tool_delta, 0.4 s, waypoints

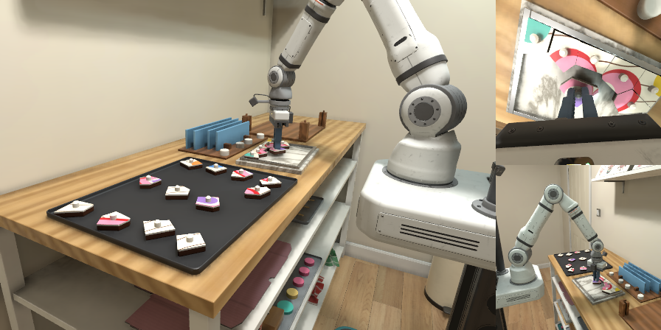R 109 271 1056, 0 100 -1, -8 1 100, 11. Base. Camera 1200, 1 31 95, 100 -4 0

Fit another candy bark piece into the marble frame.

R500500506500500500489 B500500500
